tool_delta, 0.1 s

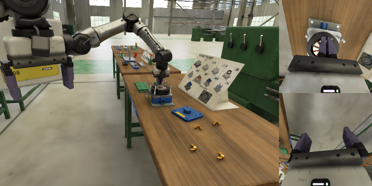R -203 125 349, 0 100 0, -72 0 -70, 94. L 131 317 1035, -5 94 33, 98 -1 18, 4. Camera 1256, 1 36 93, 100 -2 0

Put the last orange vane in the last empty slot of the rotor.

R500500500500500500500 L497500504500500500496
